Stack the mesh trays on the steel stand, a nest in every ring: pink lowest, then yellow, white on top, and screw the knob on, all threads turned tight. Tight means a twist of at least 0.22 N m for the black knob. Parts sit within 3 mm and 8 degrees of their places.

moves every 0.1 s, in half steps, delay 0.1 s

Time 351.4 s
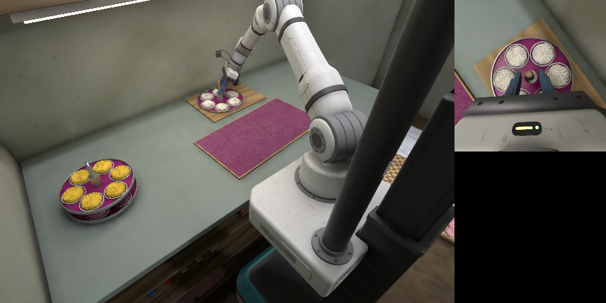C542 R482659528447585493487500599037e535556459

R501516499
hold
hold
R500498500500500500492
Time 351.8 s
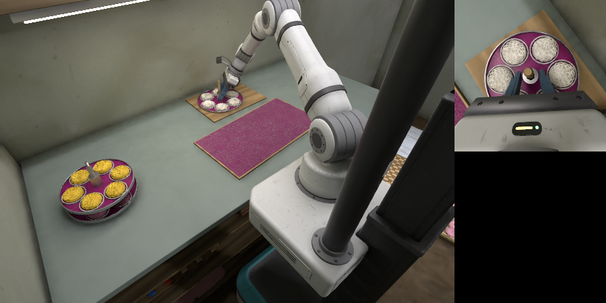C542 R482664528447585493487500599037e535559460

hold
hold
hold
R500500500500500500471
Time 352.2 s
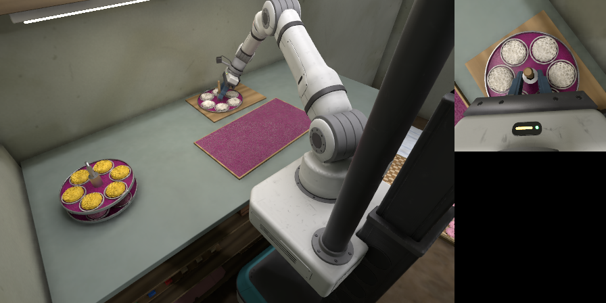C542 R482664528447585493487500599029e535559460

hold
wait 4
R500494500
R500484500
R500468500
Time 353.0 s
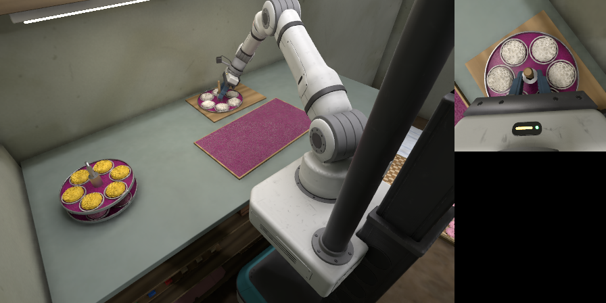C542 R482664528447585493487500599027e535559460

R500454500
R501442499
R501436499
R500432500
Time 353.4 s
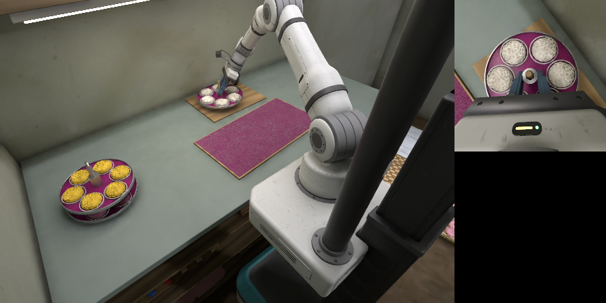C542 R482656528447585493487500599027e536554458

R500436500
R500436500
R501436499
R501434499
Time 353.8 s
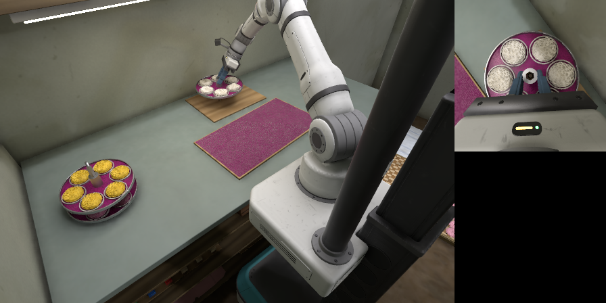C542 R482642528447585493487500599027e537547453

R501436499
R497436494
R494440486
R489446474
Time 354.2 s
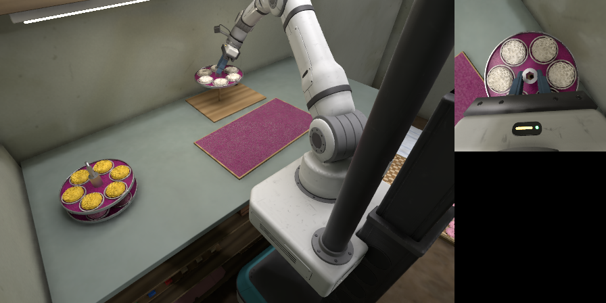C542 R481629527447585493487500599027e538541449

R484454461
R476468449
R472482439
R469492436
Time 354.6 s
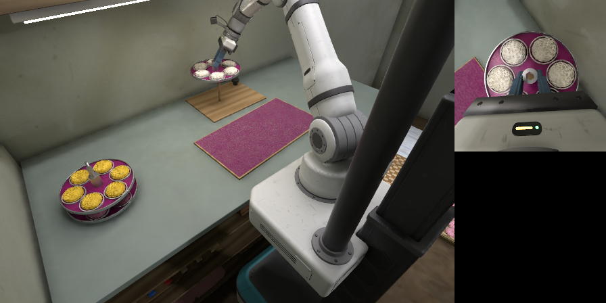C542 R479622521447585493487500599027e537535444

R470494438
R470496435
R470498435
R470498432
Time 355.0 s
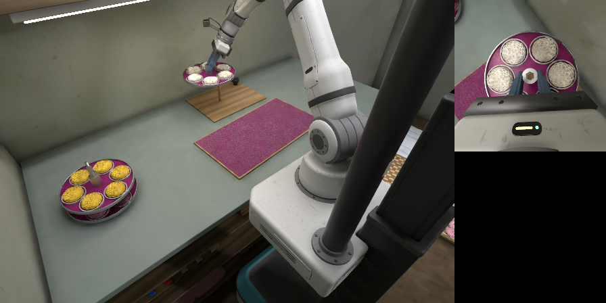C542 R472621508447585493487500599027e536528435

R467498429
R465496425500496500500
R464496421500492500500
R461496418499488501500
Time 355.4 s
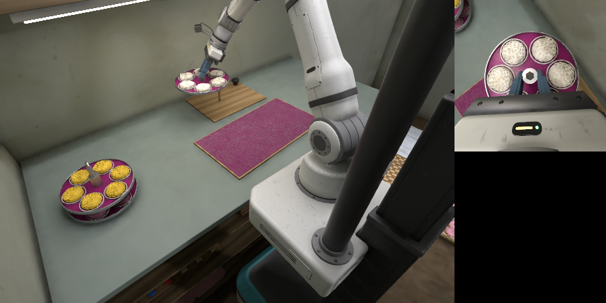C542 R466621493448585493486500599027e534523427

R459498417499484501500
R459498417500480500500
R458498418500478500500
R457496417500478500500
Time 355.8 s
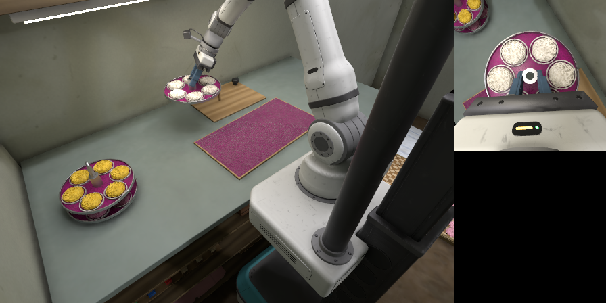C542 R458621477448585487476500597027e531519419

R455496419499478501500
R454498420499478501500
R452498422500478500500
R451498423500478500500
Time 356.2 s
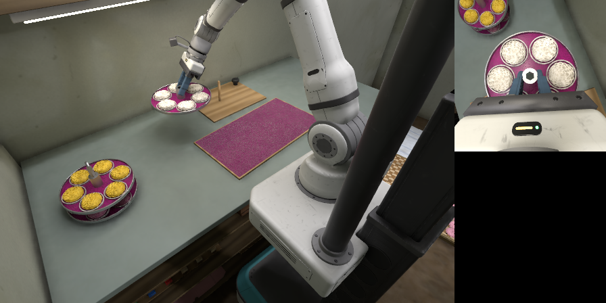C542 R449621460451585479461500592027e527518414

R450496422500478500500
R450498424499478501500
R448498426499478501500
R448498426500478500500
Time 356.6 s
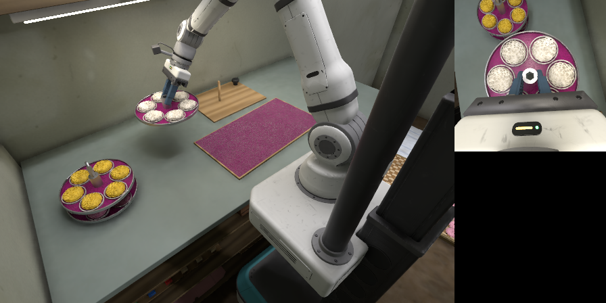C542 R439621444455585472447500585027e522518409

R446496426500480500500
R444496428500480500500
R443496429499478501500
R442498431499478501500
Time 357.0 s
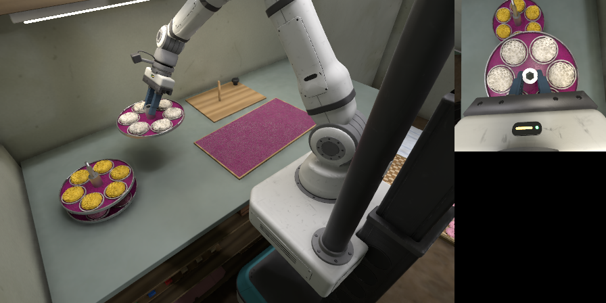C542 R428621429460585466435500576027e516520405

R440498432500480500500
R442496433500480500500
R443496432500478500500
R442496433499478501500
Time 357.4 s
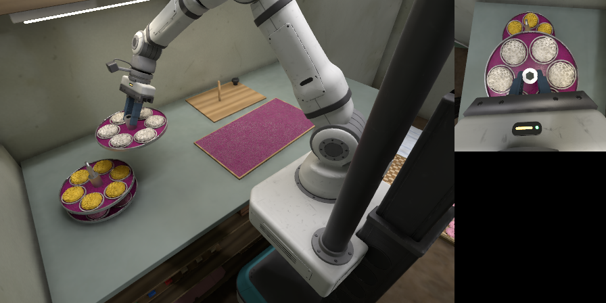C542 R416621415466585460425500566027e508524402

R440498432499480501500
R440498432499480501500
R442498433501480501500
R445498436501480501500
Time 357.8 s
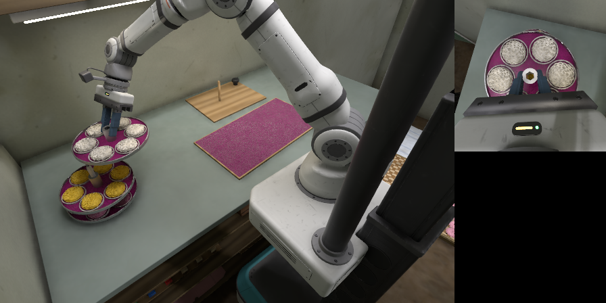C542 R404621401472585455416501554027e498529398

R449500440499482501500
R458500451499484501500
R467502462500490500500
R478500474500494500500
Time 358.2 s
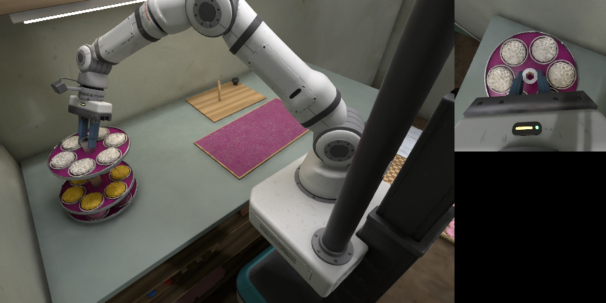C542 R393621389478585452409500542027e490536394

R487500485
R494498495
hold
hold
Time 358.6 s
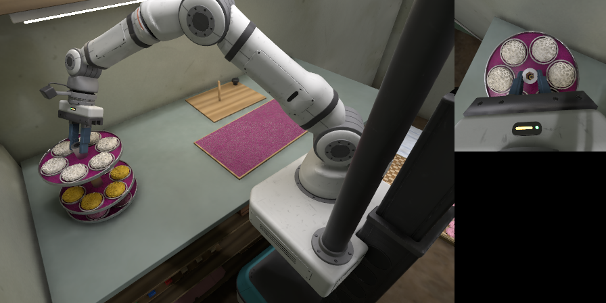C542 R390622385479585451408500540027e487539393

hold
hold
R501498499
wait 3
R500506500
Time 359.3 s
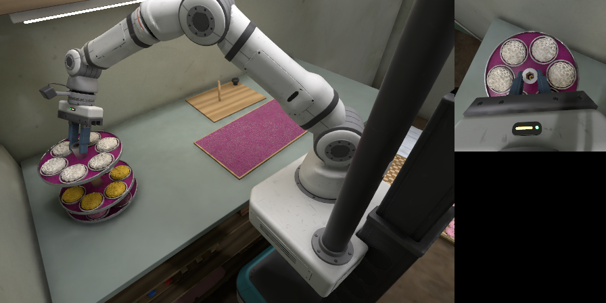C542 R390621385479585451408500540027e487539393

R500516500
R501530501499498501500
R501538501
R501550501
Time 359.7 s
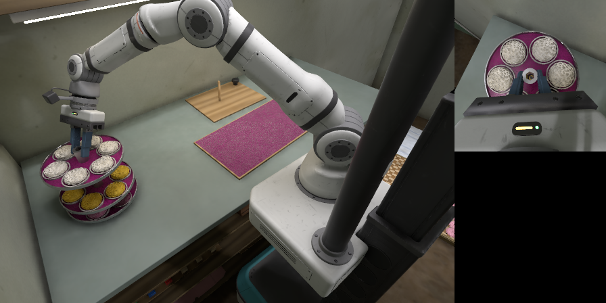C542 R390626385479584451408500539027e486540393

R500558500
R500556500
R500548500
R501534499
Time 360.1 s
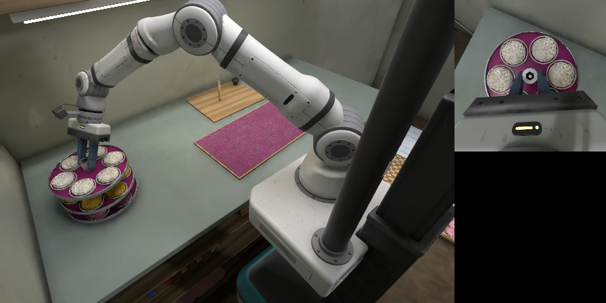C542 R390637385479584451408500539027e483544394

R501522499
hold
hold
hold
R501502499501500501517
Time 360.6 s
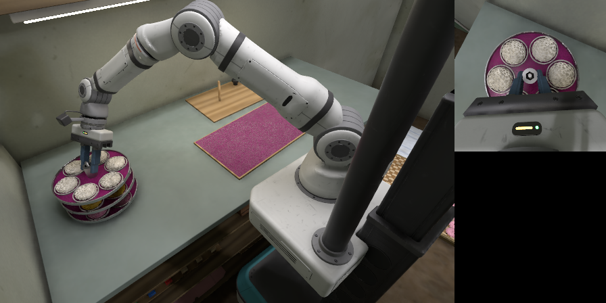C542 R390641385479584451408500539027e481546394

hold
hold
hold
hold
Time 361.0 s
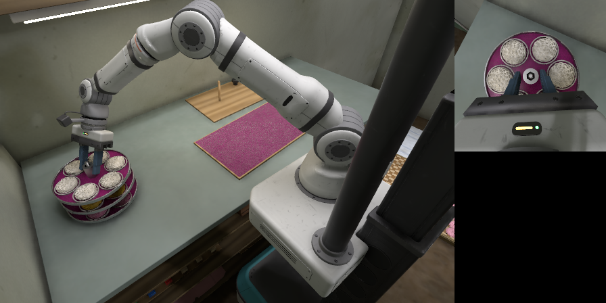C542 R390642385478585451408499539043e481546394

hold
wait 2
R500484500
R501466501500496500514
R506436508500488500500
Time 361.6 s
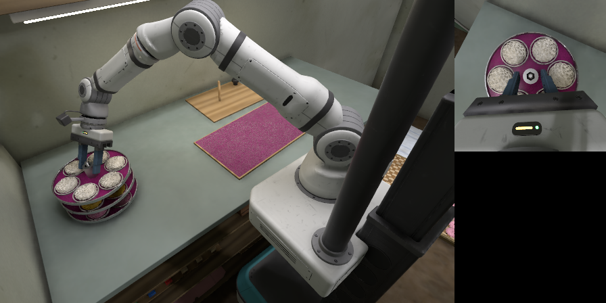C542 R390639385479585451408499538044e482545394

R514418518500480500500
R527422538500470500500
R541442559500464500500
R549472574499460499500
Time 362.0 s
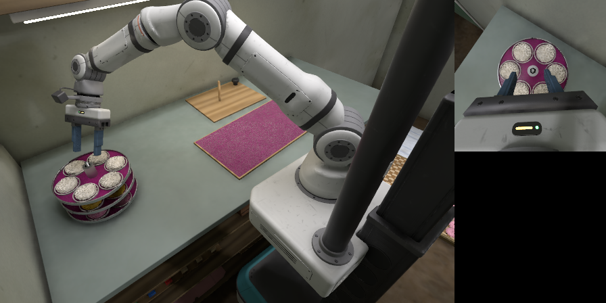C542 R394625390486585448403499523058e485542396

R553494581499458499500
R556508584500458500500
R556510584500460500500
R556510584501460499500
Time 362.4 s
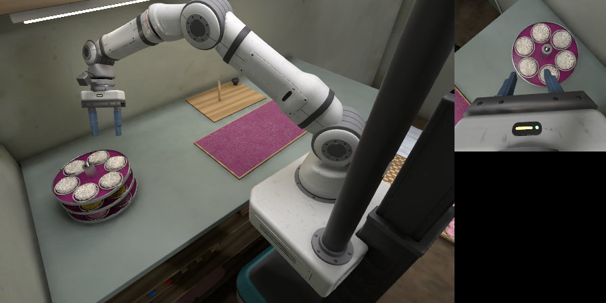C542 R404624407502584446400498495058e485545404

R555512582501460499500
R555512582501460499500
R556512584501460499500
R556510584501460499500
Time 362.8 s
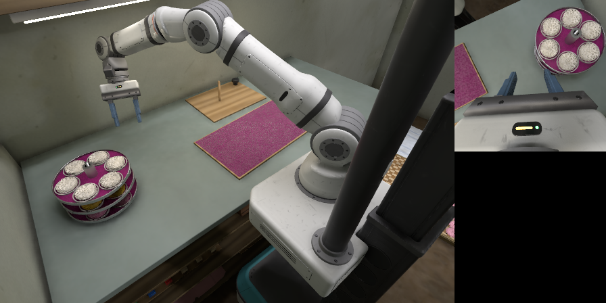C542 R415626424517584449406499467058e485550412

R556512584500458500500
R556510584500458500500
R555510585503460500500
R555510585503460500500
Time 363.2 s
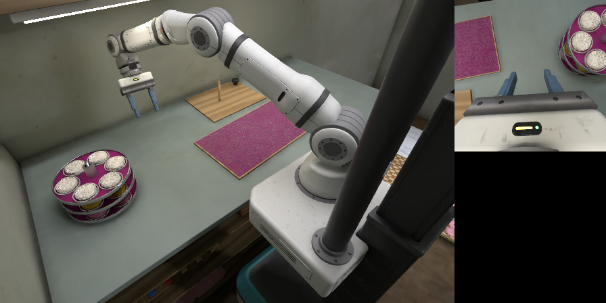C542 R428628444532584457421499439058e486557421

R555510585501460499500
R555512585501460499500
R555512585500460500500
R555510585500458500500
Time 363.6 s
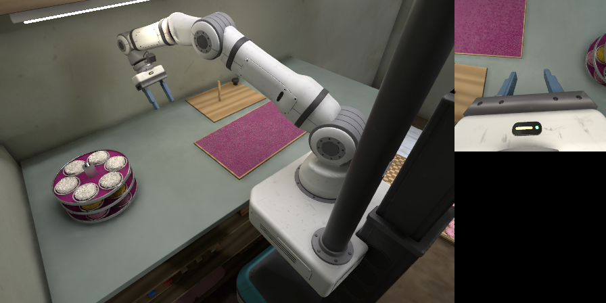C542 R437630459542585466438499421058e487560426

R555508585501458499500
R553510584503460500500
R553510584503460500500
R554510587501460501500
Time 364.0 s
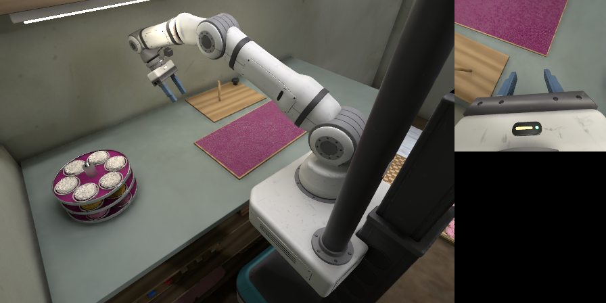C542 R448633476549585479463499407058e490562431

R554510587500458500500
R554510587501458499500
R552510585501460499500
R552510585503460500500
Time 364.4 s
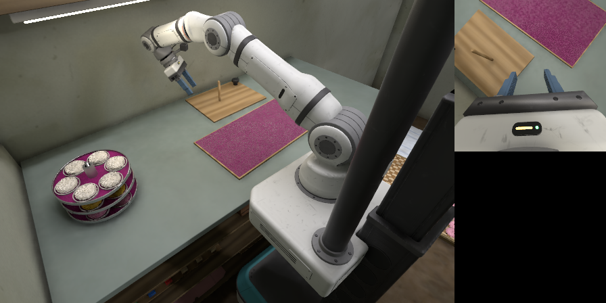C542 R459635494553585494491499400058e494562436

R554510587501460501500
R554508587501460501500
R552508585500460500500
R551510587503458500500
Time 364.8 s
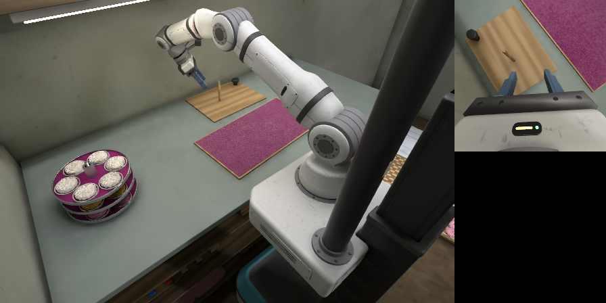C542 R470637512552585509519499402058e499561440

R552510585503458500500
R552508585503460500500
R551510584500460500500
R551510587500460500500
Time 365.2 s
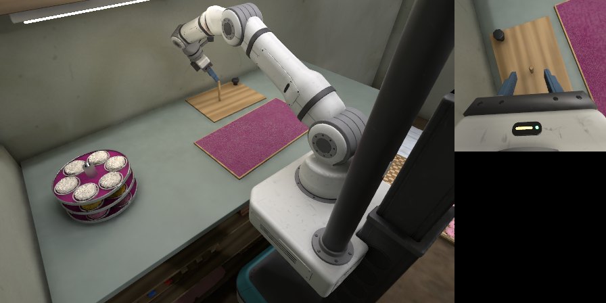C542 R480639530547585524546499411058e505559445

R552510585501460501500
R552508585503460500500
R551508584503460500500
R549510585500458500500
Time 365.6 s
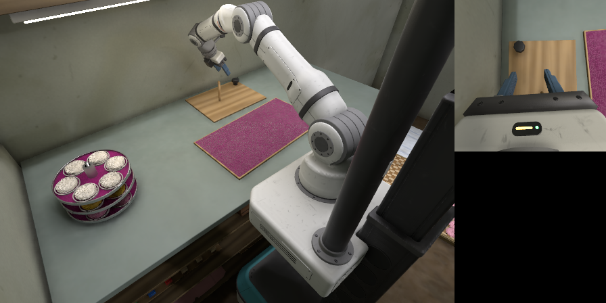C542 R490641547538585536569500428058e513560450

R551512584500458500500
R548524581501460501500
R543538572501462501500
R531556552500466500500
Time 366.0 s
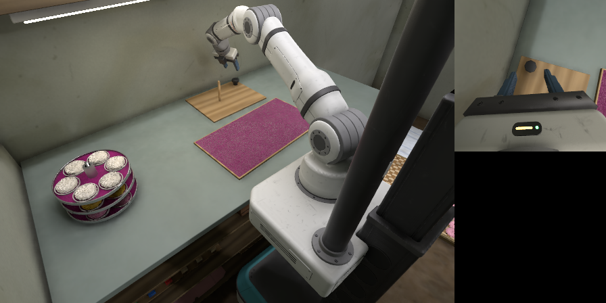C542 R500645564526585545587500450058e521563457

R519562533501472499500
R505552513503480500500
R502536504501490501500
R500514500
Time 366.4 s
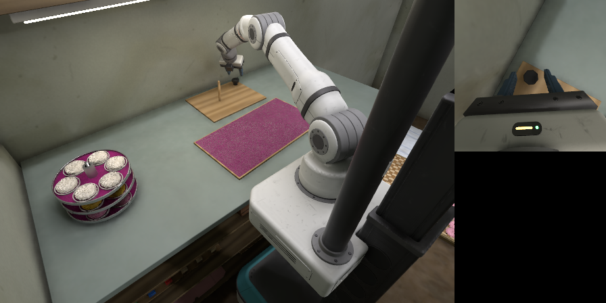C542 R503656570518585550594500467058e525569462

R500506500500498500500
hold
R499500499500500500500
hold
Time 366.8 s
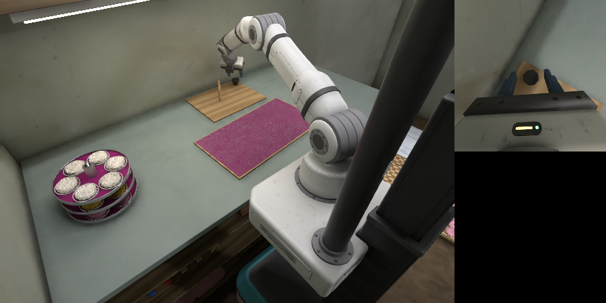C542 R503658570517585550595500468058e525570462

hold
hold
R501508499
R501518499500500500489
R501534499
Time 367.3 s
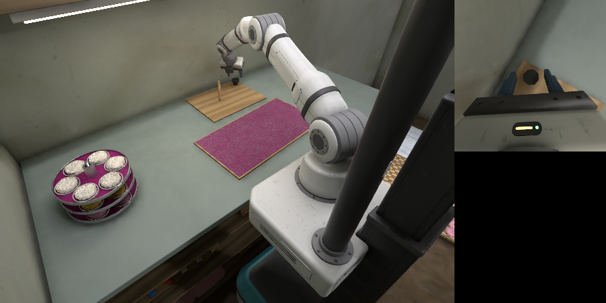C542 R503659570517585550595500467058e525571462

R500542500500502500500
R500538497
R499522499
R500508500
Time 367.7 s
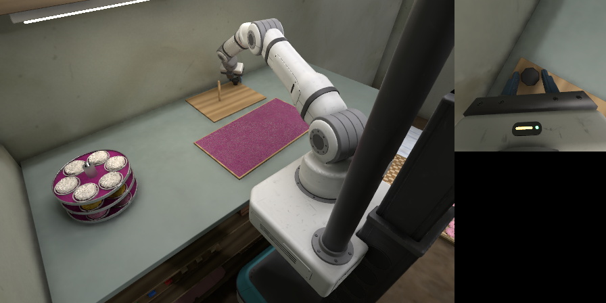C542 R503666570518585550594500466047e525575463

R500502500
hold
R500498500500500500480
hold
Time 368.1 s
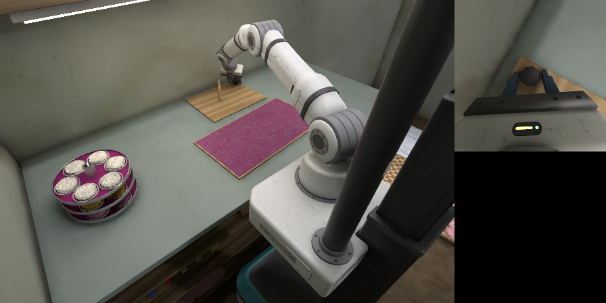C542 R503667570518585550594500467047e525575463

hold
hold
hold
hold
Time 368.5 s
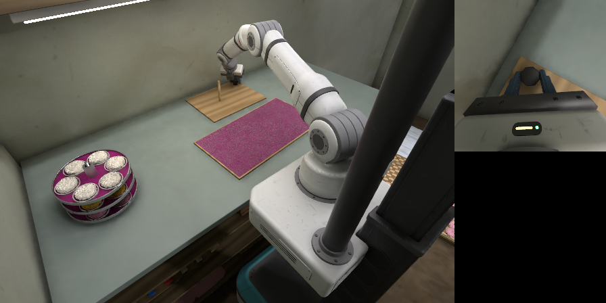C542 R503667570518585550594500467038e525575463

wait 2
R501484499
R498468496500498500500
R484446485500494500500
R465438468500490500500
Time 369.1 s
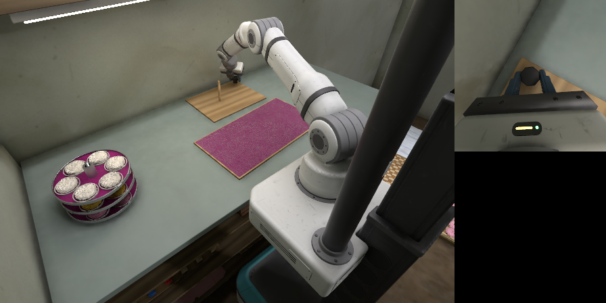C542 R503663569517585550595500467038e525573463

R440446448500484500500
R422468431500480500500
R410482423500478500500
R409484422500476500500
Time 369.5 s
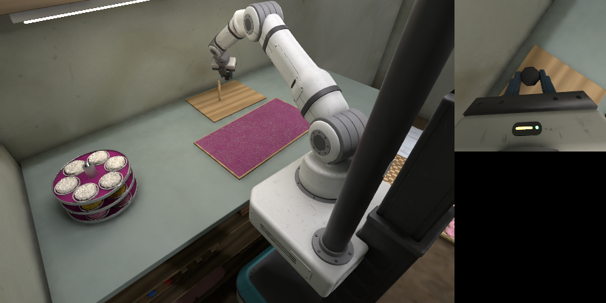C542 R490654558511585552598500479038e521561456

R410482421500476500500
R411482422497478500500
R411482422497478500500
R410482423500476500500
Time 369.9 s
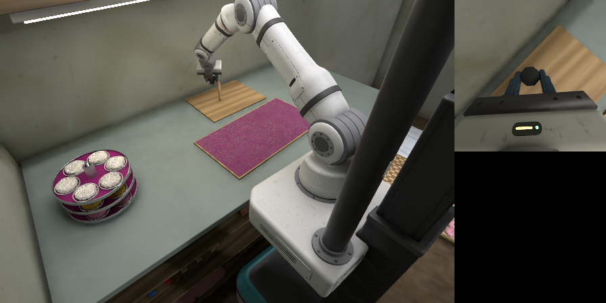C542 R472650542503585553600500495038e515552447

R411484422500476500500
R410482421500478500500
R413482421499478501500
R413482418499476501500
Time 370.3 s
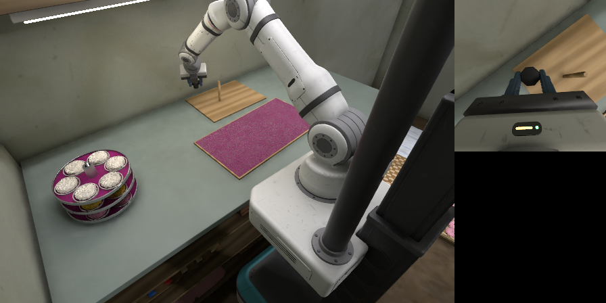C542 R453647526494585553599500511038e509546437

R418482415500476500500
R420482413500476500500
R424482409500478500500
R428482407499478501500
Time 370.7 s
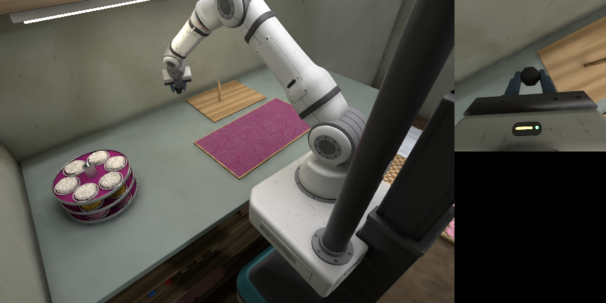C542 R435643506485585551596500529038e502541426

R430482404500476500500
R435480403500476500500
R439482398500476500500
R441482395499478501500
